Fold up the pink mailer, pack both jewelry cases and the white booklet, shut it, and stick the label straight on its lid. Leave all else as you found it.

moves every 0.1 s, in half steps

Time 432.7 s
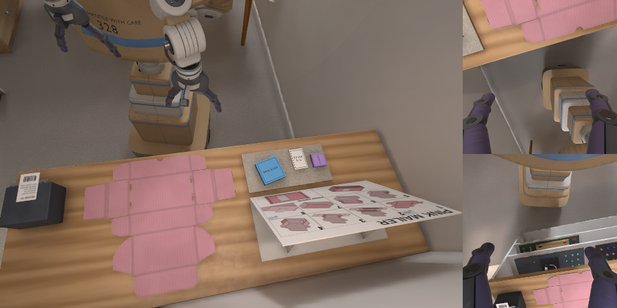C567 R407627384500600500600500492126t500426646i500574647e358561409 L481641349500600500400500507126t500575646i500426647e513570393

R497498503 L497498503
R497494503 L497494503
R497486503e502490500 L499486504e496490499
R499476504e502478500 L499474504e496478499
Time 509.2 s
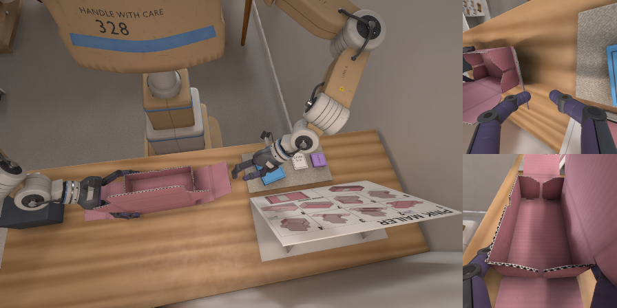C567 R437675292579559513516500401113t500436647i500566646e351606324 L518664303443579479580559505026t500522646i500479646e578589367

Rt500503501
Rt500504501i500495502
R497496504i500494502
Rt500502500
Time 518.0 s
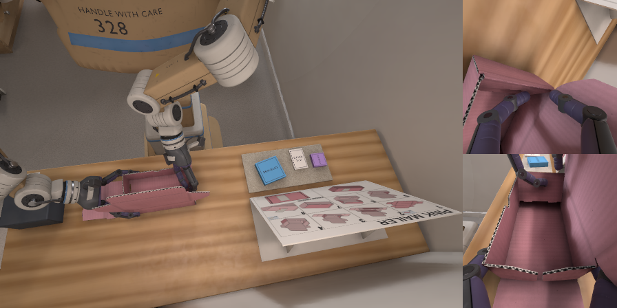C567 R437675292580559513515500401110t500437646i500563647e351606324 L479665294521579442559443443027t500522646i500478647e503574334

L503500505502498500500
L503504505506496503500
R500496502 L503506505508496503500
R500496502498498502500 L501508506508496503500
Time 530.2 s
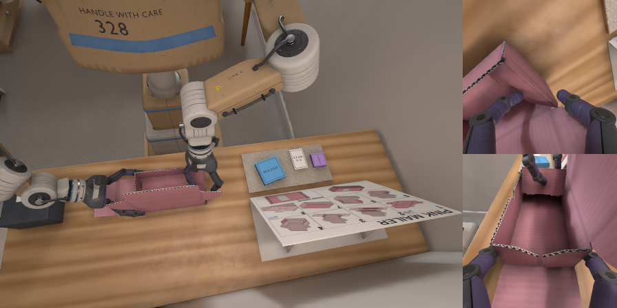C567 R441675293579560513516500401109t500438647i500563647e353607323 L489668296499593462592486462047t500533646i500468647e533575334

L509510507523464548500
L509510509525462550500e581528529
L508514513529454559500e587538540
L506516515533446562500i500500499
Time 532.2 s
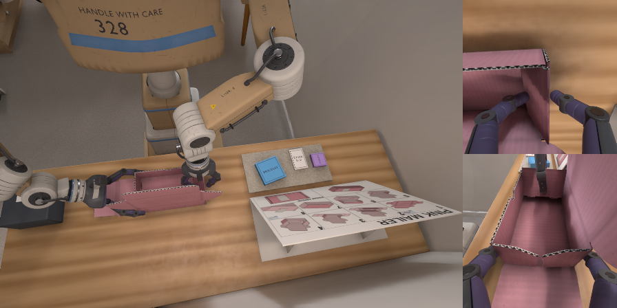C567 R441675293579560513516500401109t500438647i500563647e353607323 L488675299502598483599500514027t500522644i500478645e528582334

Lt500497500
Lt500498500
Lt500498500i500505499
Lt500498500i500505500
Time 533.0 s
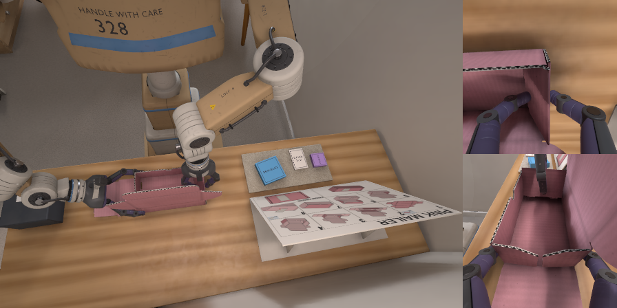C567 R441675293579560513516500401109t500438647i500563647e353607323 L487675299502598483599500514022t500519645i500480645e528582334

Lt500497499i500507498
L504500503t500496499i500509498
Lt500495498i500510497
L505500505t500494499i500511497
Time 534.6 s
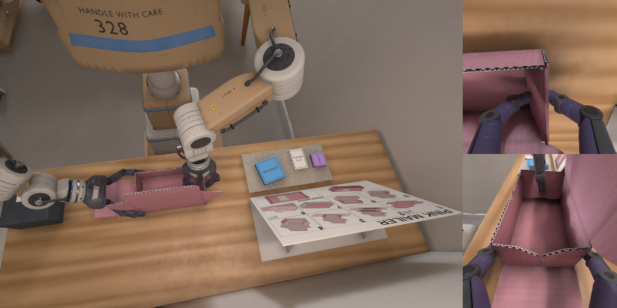C567 R441675292581558513515500401113t500435647i500565648e353608324 L488675299502598483599500514016t500516645i500483645e529582334

R506496503500500498500
R507496505t500498500 Lt500483492i500528486
R511498506t500498500 Lt500482492i500529485
R514498504 Li500530485
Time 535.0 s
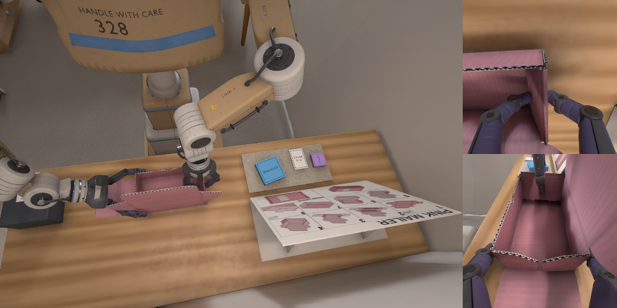C567 R442675293581557513516500401118t500432647i500567647e353608323 L488675299502598483599500514015t500515644i500483645e529582334

R514496504i500500499 Lt500481491i500531484
R514496504 Lt500480491i500532483
R511496506i500501499
Ri500501500 Lt500478489i500533481
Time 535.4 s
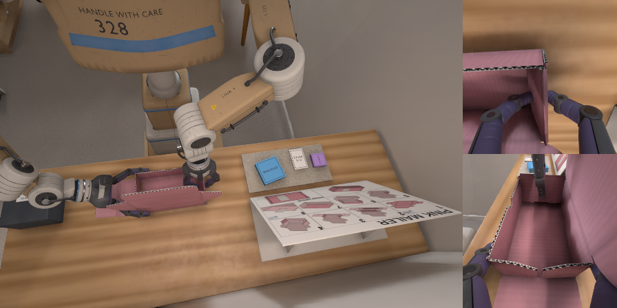C567 R445675293581557513516500401119t500432647i500567646e355609323 L488675299502598483599500514014t500515644i500484645e529582334

Li500534480
hold
Lt500477488i500536479
Lt500476488i500537478
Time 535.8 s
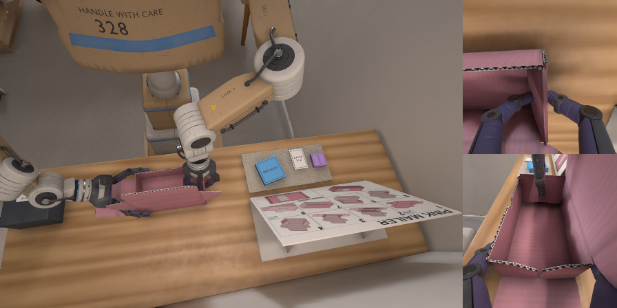C567 R445675293581557513515500401120t500432647i500568647e355609323 L488675299502598483599500514013t500515644i500485645e529582334

Lt500475487i500537477
Li500538476
Lt500474486i500539475
Rt500502499i500498500 Lt500478488i500535479
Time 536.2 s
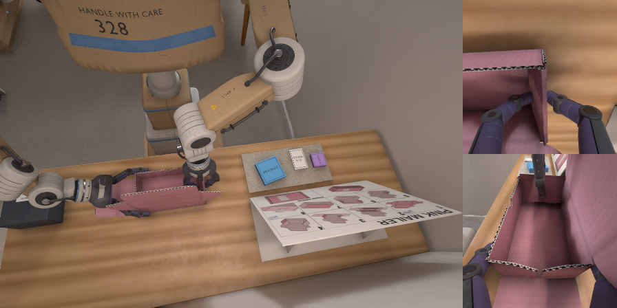C567 R445675293581557513515500401120t500432647i500568647e355609323 L488675299502598483599500514012t500514644i500485645e529582334

Rt500506501i500490502 L502498502500498500500t500490496i500516493
Rt500513503i500479504 Lt500501500i500499500
Rt500516503i500475504 L504498503t500503500i500497500
Rt500511502i500483503 Lt500504500i500496500
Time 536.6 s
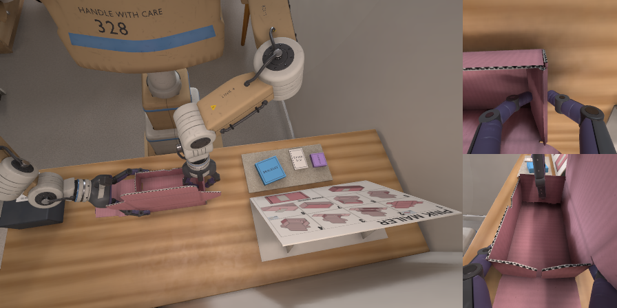C567 R444675293581557513515500401110t500437647i500563648e355609323 L488675299502598483599500515018t500517644i500482645e528582334

Rt500508501i500487502 L502498502i500498500
Rt500504501i500491502 L500496502
Rt500502501i500494502 L500488502
Rt500501500i500496501 L500480502
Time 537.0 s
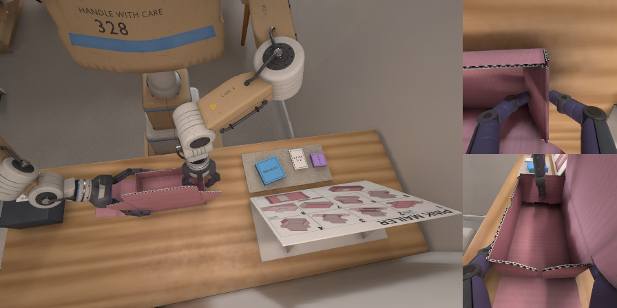C567 R445675293581557513515500401113t500435647i500564648e355609323 L488674299502598483599500515023t500519645i500479646e528582334

Rt500501500i500498500 L502478502
Rt500499500i500499500 L504476503
Ri500500501 L504482503i500502499
Ri500501500
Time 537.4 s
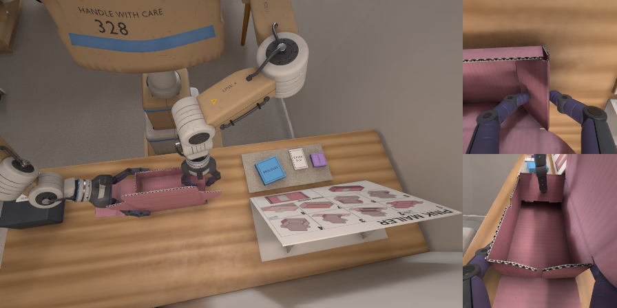C567 R445675293581557513516500401117t500433646i500566647e355609323 L488671299502598483599500515024t500520645i500479646e529580334

hold
Rt500504501i500495501 Li500502499
Rt500508502i500489503 Lt500498499
L502498502500502498500t500501501i500500501
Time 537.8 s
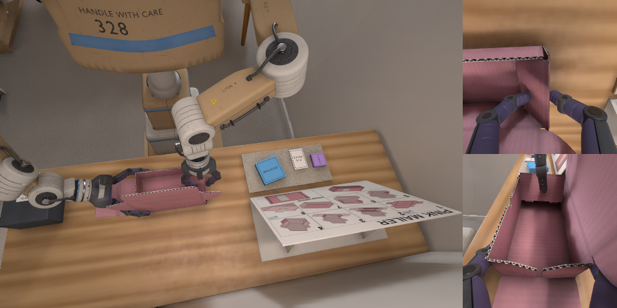C567 R445675293581557513516500401112t500435647i500564648e355609323 L488671299502598483599500515024t500520645i500480645e529580334

Ri500490502 L500492500494522487500t500497500i500505499
Rt500507501i500490502 L499486496486548470500t500494499i500510498e452478495
Ri500489502 L499484494480566460500t500496499i500506499e444470495
Rt500505501i500491502 L499484496480568459500t500494498i500507498
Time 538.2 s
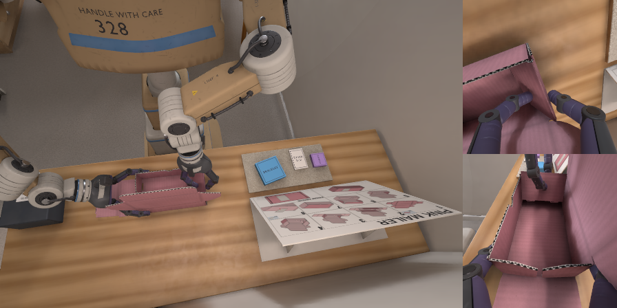C567 R444675293581557512515500401111t500437647i500565647e354609323 L488668297515594470596479481020t500519645i500482645e522576333

Rt500502500i500493501 L501484496480570459500i500506499
Rt500501500i500495501 L501486496478570456500t500496499i500504499
Rt500499500i500497501 L498490498478568458500t500498500i500501500
Ri500498501 L496494501480566459500t500498499i500499500
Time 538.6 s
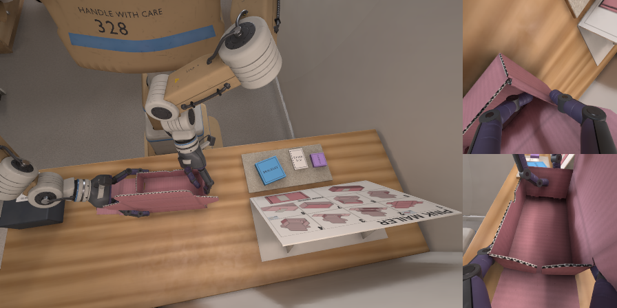C567 R444675293581557512515500401114t500435647i500566647e354609324 L488666295521583448566448445025t500523647i500481646e513573333

R506496503t500499500 L495496503488546472500t500496499
Ri500498501 L499496504494522487500t500501500i500497501
L504498503
R502496502500500500500t500501500 L502498502i500494502
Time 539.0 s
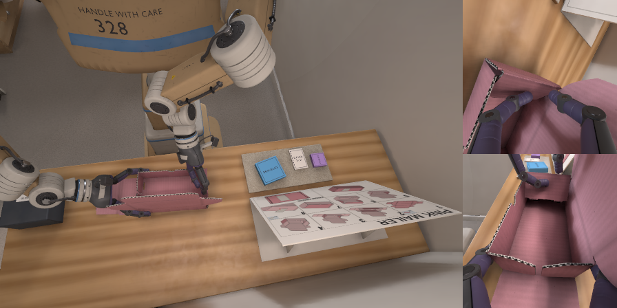C567 R445675293581557513515500401117t500434646i500567647e355609323 L487666295520578441551440438022t500521646i500482646e510572333

hold
Li500494502
Li500494501
hold
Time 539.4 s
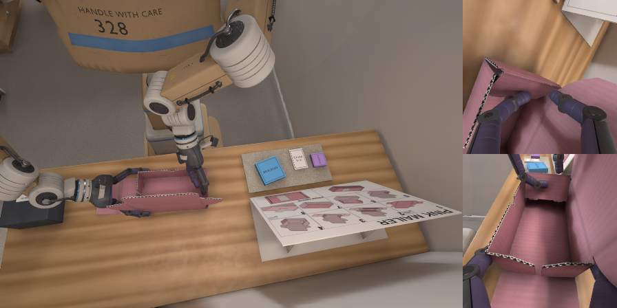C567 R445675293581557513515500401117t500433646i500567647e355609323 L487666295520578441552440438026t500522646i500479646e510572333

Rt500503501i500495501
Rt500507502i500489502
Rt500510502i500486502 L504498503i500495502
Rt500509502 L504498503502498500500
R499498504t500506501i500490502
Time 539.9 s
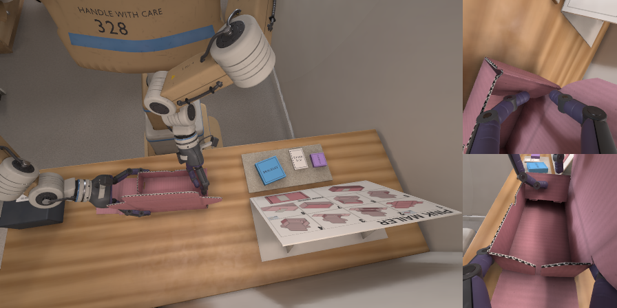C567 R445675293581557513515500401111t500436647i500564647e355609323 L487666295520579442552441438028t500522646i500477647e510572333

Rt500503501i500494502 Li500497501
Rt500501500i500496501
Ri500497501 Li500498501
Rt500500499i500498500
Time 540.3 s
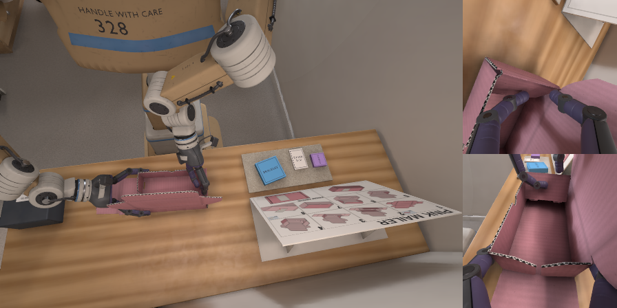C567 R445675293581557513515500401113t500435646i500565647e355609323 L487666295521579442552441438028t500522646i500477647e510572333

Rt500502501i500496501 Lt500506500i500493500
Rt500506502i500490502 L506498501497504504500t500507500i500491500
Rt500511503i500482503 L510498502497506510500i500491500
R502496502t500512502i500481503 L512498504498500512500i500493500
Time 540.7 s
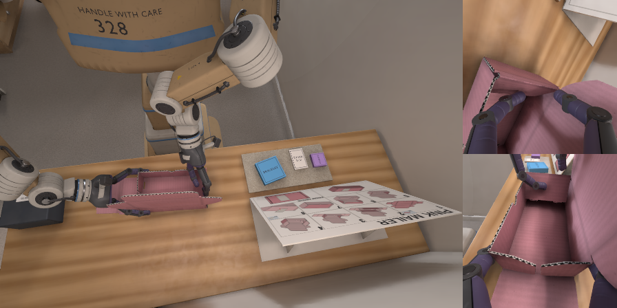C567 R445675293581557513515500401111t500436647i500564648e355609323 L488665295516579441553442438041t500528646i500470647e513572333

Rt500512501i500482502 L509502505500494510500
L503502505499494506500
Ri500482502 Li500497500
Rt500510502
L504498503i500498500
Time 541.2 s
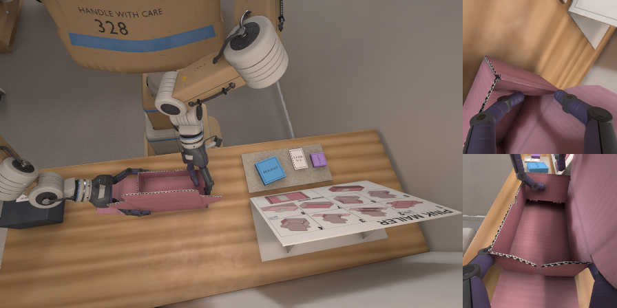C567 R445675293581557513515500401110t500437646i500564647e355609323 L489666295515579441558444440042t500529646i500469646e515572333

R500496502500500502500 Li500499500
hold
Li500501500
hold
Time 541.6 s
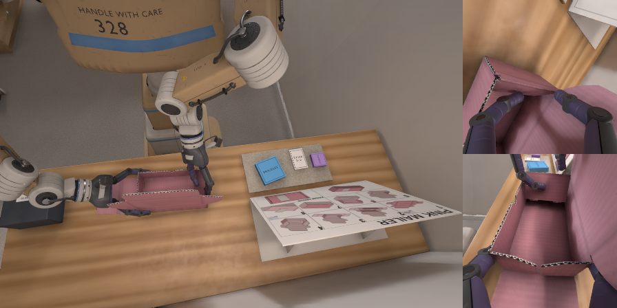C567 R445675293581558513516500401110t500437647i500563647e355609323 L489666295515579441558444440043t500529646i500469646e516572333

L504504503500498500500i500502501
L504510501500496502500
L504512501i500502501
L504512501
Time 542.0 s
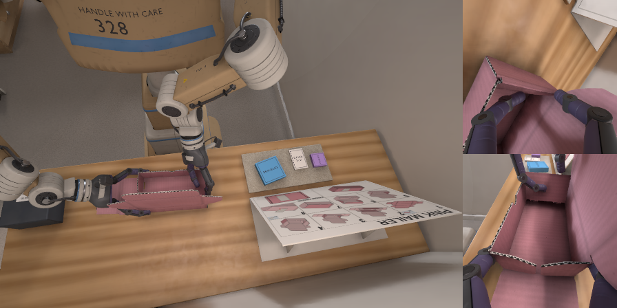C567 R445675293581558513516500401110t500437647i500564647e355609323 L489668295515579441559445441040t500529646i500472647e516574333

L502510502502502498500
L500512502505504497500
L495516503505504497500t500499500i500499500
L493518503503504496500
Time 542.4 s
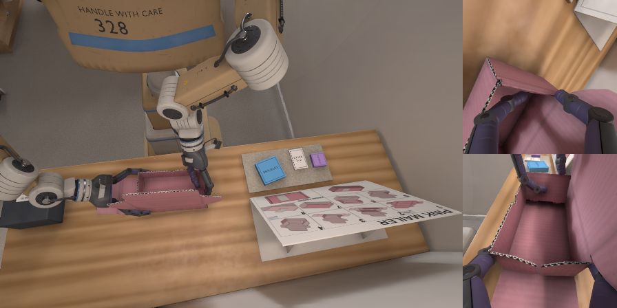C567 R445675293581558513515500401110t500437647i500564647e355609323 L488669295515581443558447439040t500531646i500474647e516574333

L491520503503504496500t500497500i500497500
L490522502503504494500i500496500e488524498
L491522503501504496500t500495500i500495500
Lt500494500i500494500
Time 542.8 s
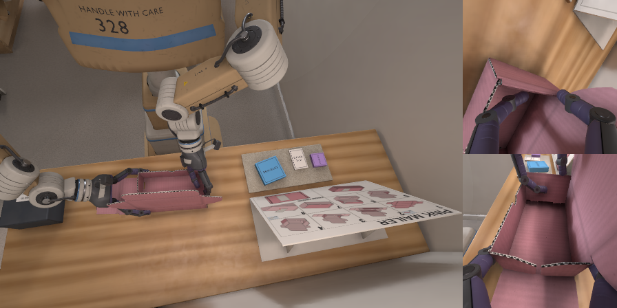C567 R445675293581558513516500401110t500437647i500564647e355609323 L488669295515583446556448436040t500533646i500476647e516575333

Lt500492500i500493500
L493520503498502498500t500491499i500492499
Li500491500
L491520505t500490499i500491500
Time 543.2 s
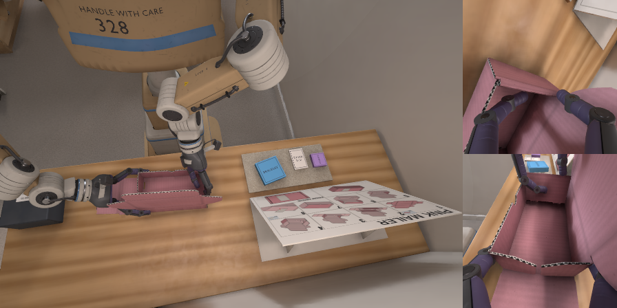C567 R445675293581558513515500401110t500437647i500564647e355609323 L488669295515583446556448436040t500532646i500475646e516575333

Lt500490499i500491500
Lt500489499i500490500
hold
Lt500489499i500490500
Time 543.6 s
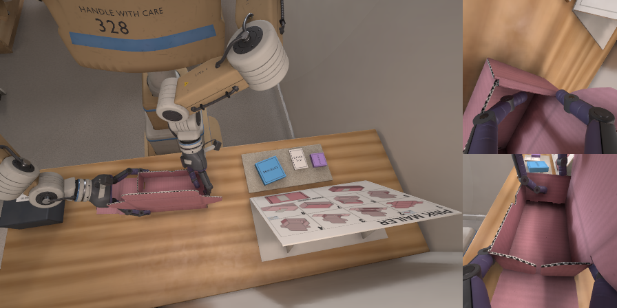C567 R445675293581558513515500401110t500437647i500564647e355609323 L488669295515583446556448436040t500531646i500474646e516574333

Lt500489499i500490500
Lt500488499i500490500
hold
Li500490500
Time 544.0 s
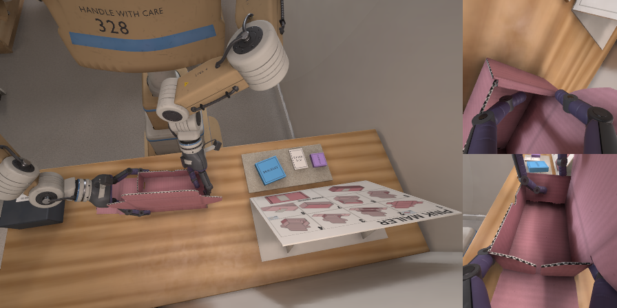C567 R445675293581558513515500401110t500437647i500564647e355609323 L488669294515583446556447436041t500530646i500472646e516574333

Lt500488498
hold
hold
hold
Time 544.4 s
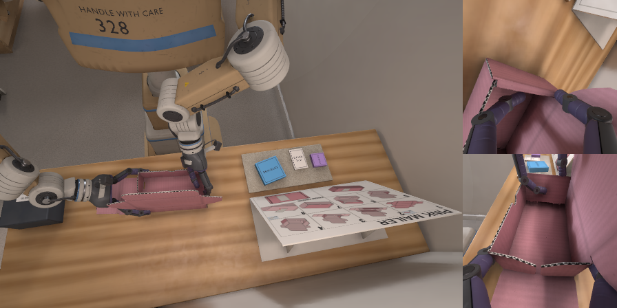C567 R445675293581558513515500401110t500437647i500564647e355609323 L488669294515583446556448436041t500529646i500472646e517574333

hold
Rt500508501i500488502 L491518509507506497500
Rt500502501i500496501 L491516509513508494500
Rt500499500i500501500 L493514509515512492500t500488497i500493500
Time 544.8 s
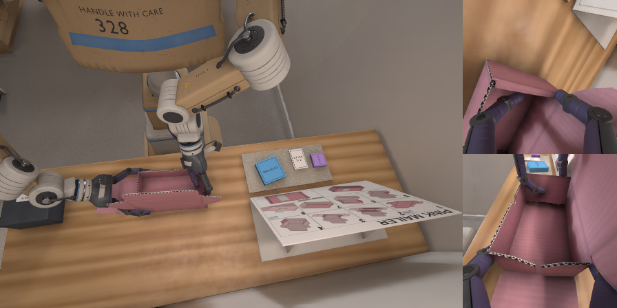C567 R445675293581558513515500401112t500435646i500564647e355609323 L488669294516585449554449433044t500530646i500469646e516574333

Rt500498500i500503500 L493512509517516493500t500492498i500503499
Ri500503500 L495512509517520493500i500510498
L495512509515520492500
L497510508511520492500t500491499
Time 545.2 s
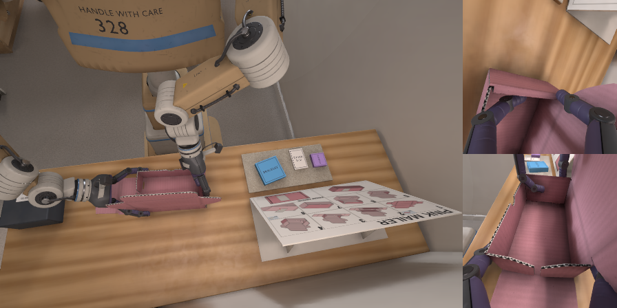C567 R444675293581558513515500401119t500432646i500568647e355609323 L488669295517588456544453423040t500532646i500474645e516572333

Rt500501501 L499510508509520493500
L497510508507518495500
R504498503t500502502 L497510508507516495500
Rt500504502 L497512508505514497500
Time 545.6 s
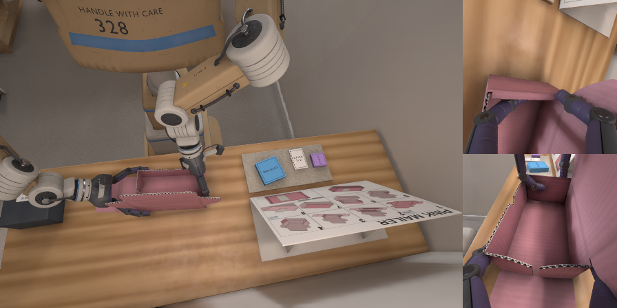C567 R444675293581557513515500401122t500429646i500568647e355609323 L489669295517588457535453419040t500532646i500475646e516572333

Ri500500501
Rt500507502
Rt500507502i500499501 Li500503499
Rt500505501i500498500
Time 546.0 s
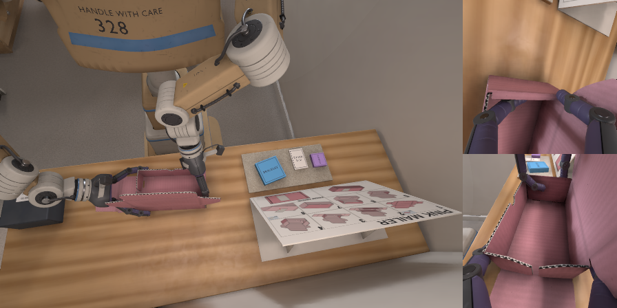C567 R444675294581557513515500401122t500430646i500568648e355609323 L489669295517588456534453418040t500532646i500475646e516572333

Rt500509502i500489502
Rt500515503i500480503 L497512508505510497500
Rt500515504i500481503 L497514508505512497500
Rt500511503i500490502 L497516508505516495500
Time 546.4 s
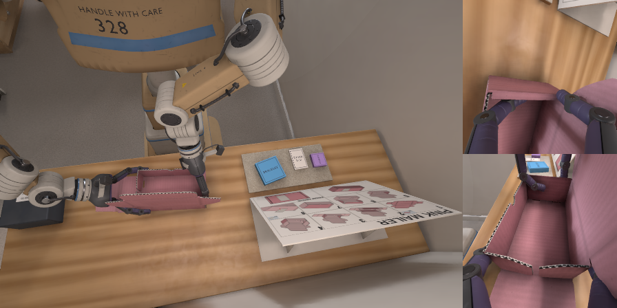C567 R444675294581557513515500401114t500432646i500562649e355609323 L489669295517588457533453418040t500532646i500475646e516572333

Rt500507502i500495501 L497518508505518495500
Rt500505502i500498501 L495522509505518495500e500520498
Rt500504501i500501500 L495522509505518495500e502522498
Ri500502500 L495524509505520495500e504522499
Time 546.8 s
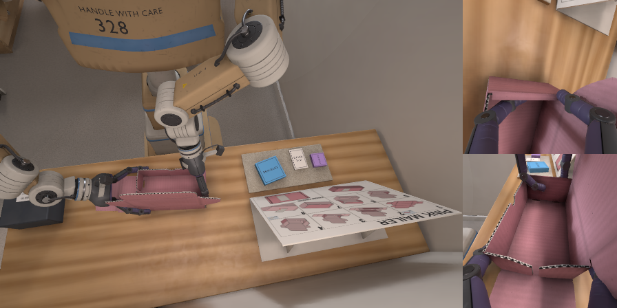C567 R444675294581557513515500401118t500429646i500564648e355609323 L489669295518588457532453417040t500533646i500476646e516573333

Rt500504501i500502499 Le500518500
Rt500504501i500502499
Rt500503501i500502499
Ri500502500
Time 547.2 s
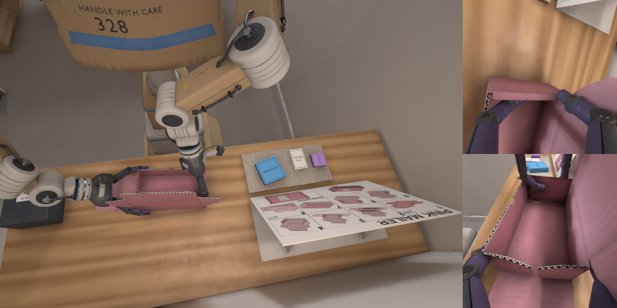C567 R445675294581557512515500401121t500429645i500566648e355609323 L489670295517589457531454417040t500533646i500476646e517573333

Ri500502500
hold
Rt500507503i500496501 L497522508
R500496500t500515504i500482503 L497514508
R502496502t500526505i500467503 L497508508503520492500
